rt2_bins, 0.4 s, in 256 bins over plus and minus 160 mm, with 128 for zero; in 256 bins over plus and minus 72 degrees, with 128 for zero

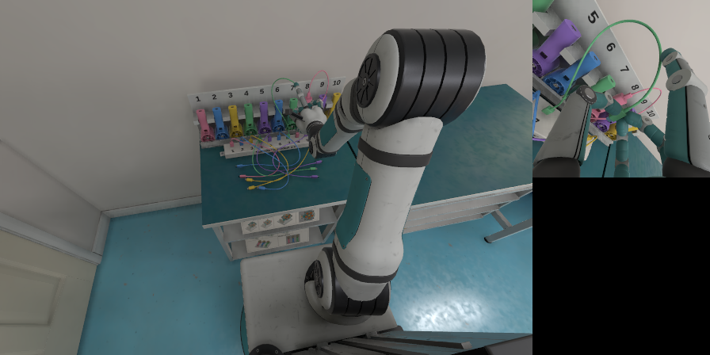R 669 -89 210, 97 -7 -21, -5 -99 10, 10, tips 0 -14 132, 89 -29 145, 7 11 132, -6 11 132, -89 -29 145. Base. Head -10 56. Camera 12 174 756, 55 -10 -83, -17 -99 0

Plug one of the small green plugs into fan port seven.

0 168 134 124 134 113 130 255 128 128 128 128 128 128 128 128 128 128 128 128 128 128 128 128 128 128 128 128
